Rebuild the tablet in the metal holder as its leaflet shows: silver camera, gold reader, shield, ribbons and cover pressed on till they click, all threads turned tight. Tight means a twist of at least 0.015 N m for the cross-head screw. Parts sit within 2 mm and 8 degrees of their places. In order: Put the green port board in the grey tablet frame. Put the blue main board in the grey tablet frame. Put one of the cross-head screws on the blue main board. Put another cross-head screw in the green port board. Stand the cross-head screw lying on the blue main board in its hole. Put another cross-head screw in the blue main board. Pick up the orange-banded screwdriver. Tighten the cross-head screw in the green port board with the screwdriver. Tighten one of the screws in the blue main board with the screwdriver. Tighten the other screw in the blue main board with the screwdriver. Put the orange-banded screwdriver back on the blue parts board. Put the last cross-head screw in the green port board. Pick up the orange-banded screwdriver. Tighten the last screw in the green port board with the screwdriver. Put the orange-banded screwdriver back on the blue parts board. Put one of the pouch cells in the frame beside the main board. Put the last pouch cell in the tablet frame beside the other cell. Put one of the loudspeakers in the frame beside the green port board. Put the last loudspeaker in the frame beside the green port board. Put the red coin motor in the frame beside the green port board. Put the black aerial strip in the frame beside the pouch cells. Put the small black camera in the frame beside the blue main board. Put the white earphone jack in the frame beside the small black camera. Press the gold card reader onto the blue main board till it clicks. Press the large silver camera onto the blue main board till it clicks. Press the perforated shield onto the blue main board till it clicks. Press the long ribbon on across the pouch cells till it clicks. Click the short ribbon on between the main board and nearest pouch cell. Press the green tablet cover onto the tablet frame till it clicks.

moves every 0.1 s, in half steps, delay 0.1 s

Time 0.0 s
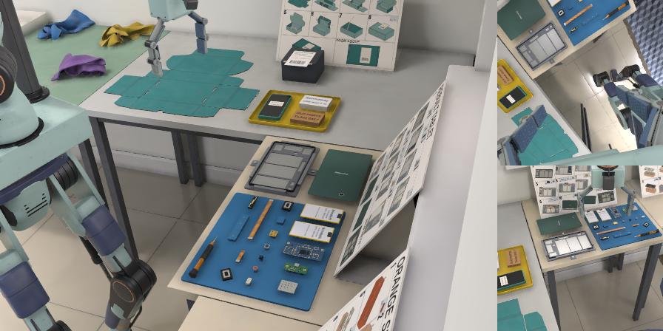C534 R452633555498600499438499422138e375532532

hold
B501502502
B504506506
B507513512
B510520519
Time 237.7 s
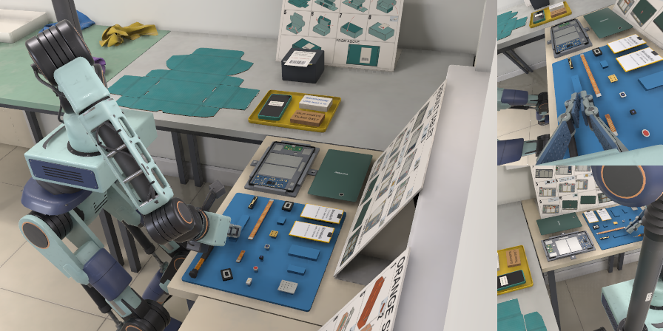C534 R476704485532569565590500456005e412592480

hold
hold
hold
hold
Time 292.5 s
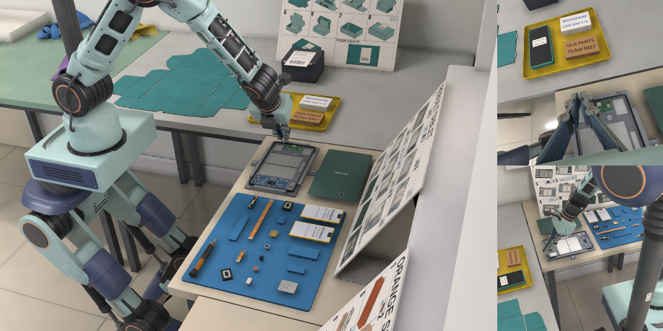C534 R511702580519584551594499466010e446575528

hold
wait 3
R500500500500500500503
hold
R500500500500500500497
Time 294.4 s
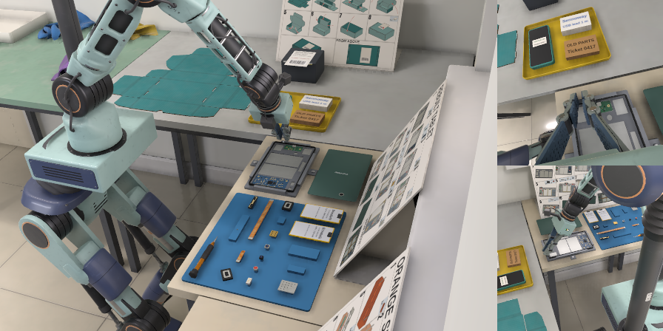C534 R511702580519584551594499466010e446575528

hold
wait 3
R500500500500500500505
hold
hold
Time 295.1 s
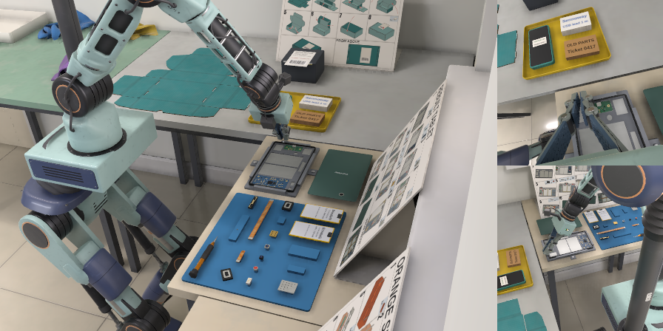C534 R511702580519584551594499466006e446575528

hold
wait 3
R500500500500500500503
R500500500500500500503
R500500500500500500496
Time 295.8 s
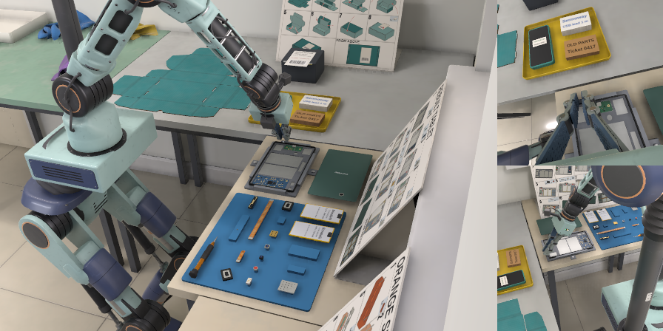C534 R511702580519584551594499466012e446575528

hold
hold
hold
R500500500500500500504
hold
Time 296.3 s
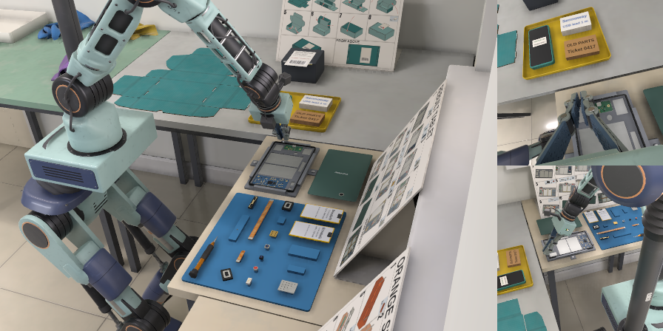C534 R511702580519584551594499466006e446575528

hold
hold
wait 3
R500500500500500500503
R500500500500500500503
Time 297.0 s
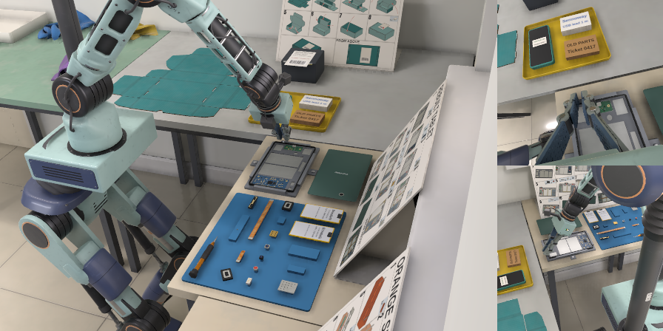C534 R511702580519584551594499466012e446575528

R500500500500500500496
hold
hold
hold
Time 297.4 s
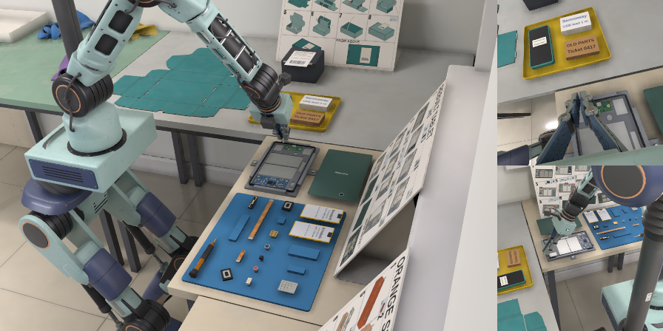C534 R511702580519584551594499466005e446575528

R500500500500500500505
hold
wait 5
R500500500500500500503
R500500500500500500503
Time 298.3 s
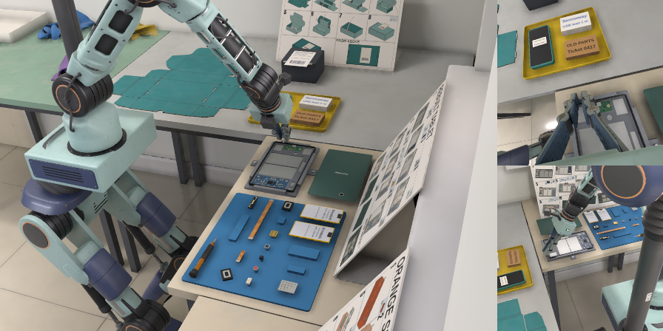C534 R511702580519584551594499466009e446575528

R500500500500500500503
R500500500500500500496
hold
hold
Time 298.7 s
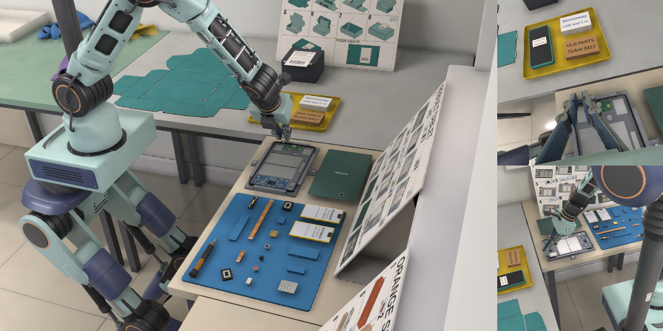C534 R511702580519584551594499466008e446575528

hold
R500500500500500500504
hold
hold
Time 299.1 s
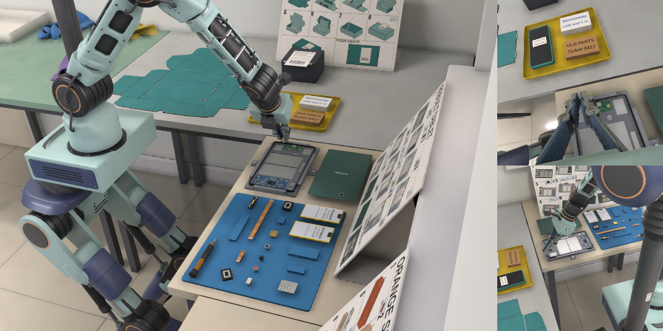C534 R511702580519584551594499466011e446575528

R500500500500500500497
hold
hold
hold
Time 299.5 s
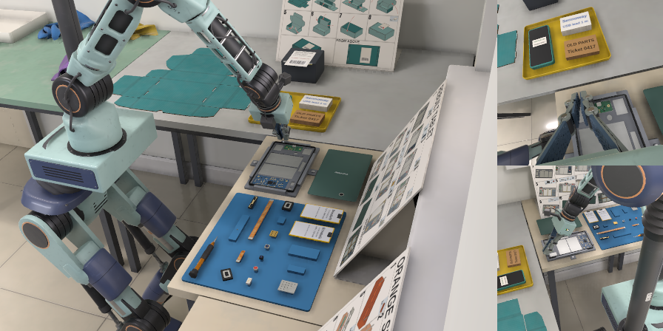C534 R511702580519584551594499466005e446575528

hold
R500500500500500500505
hold
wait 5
R500500500500500500503
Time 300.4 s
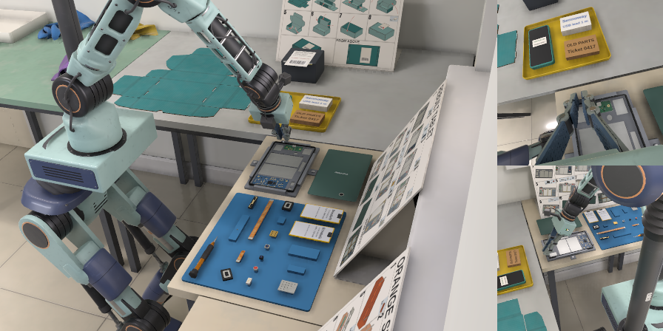C534 R511702580519584551594499466009e446575528

R500500500500500500503
R500500500500500500496
hold
hold
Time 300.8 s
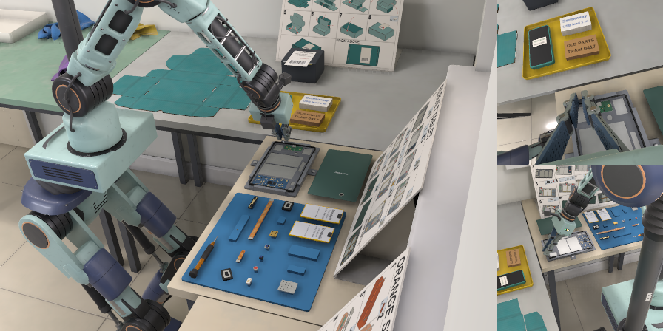C534 R511702580519584551594499466005e446575528

hold
R500500500500500500505
hold
hold
hold
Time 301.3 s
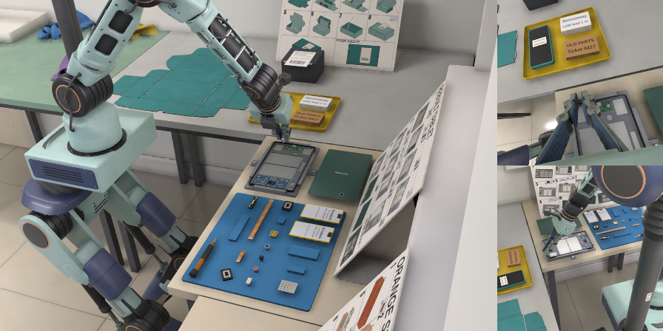C534 R511702580519584551594499466010e446575528

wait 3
R500500500500500500503
R500500500500500500503
R500500500500500500496
hold
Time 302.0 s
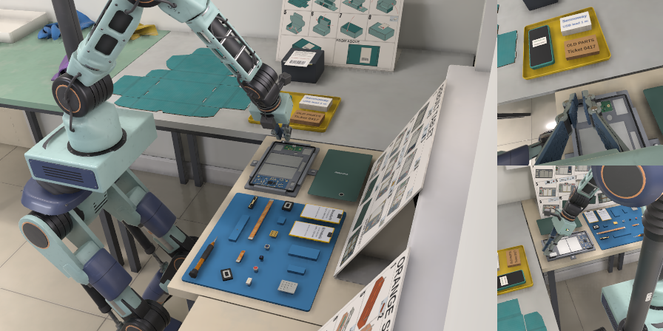C534 R511702580519584551594499466007e446575528

hold
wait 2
R500500500500500500504
hold
hold
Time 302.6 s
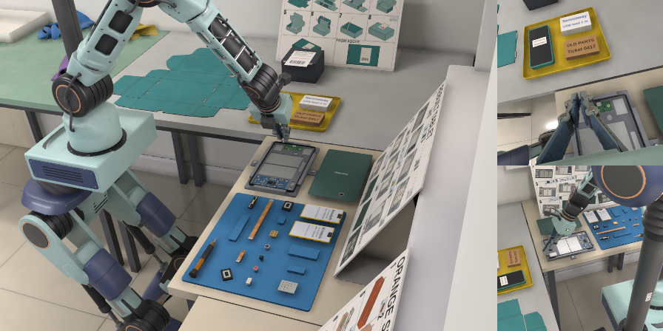C534 R511702580519584551594499466009e446575528

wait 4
R500500500500500500503
R500500500500500500503
R500500500500500500503
R500500500500500500495
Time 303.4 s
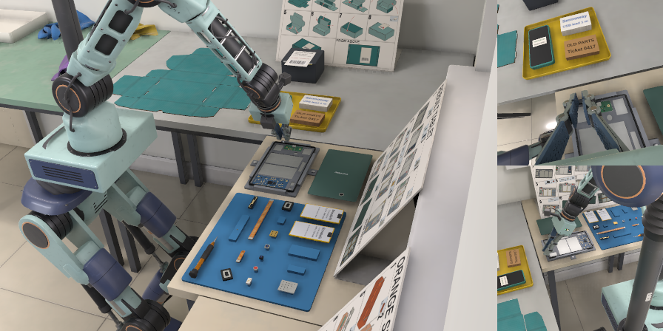C534 R511702580519584551594499466013e446575528

hold
hold
hold
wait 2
R499502497513502495500
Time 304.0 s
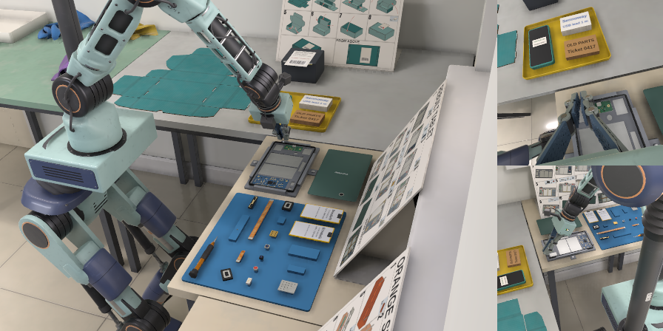C534 R511702580519584551594499466005e446575528

R499502497527506491500
R498502495524506492500
R501502498514504494500
R499504502508502497500
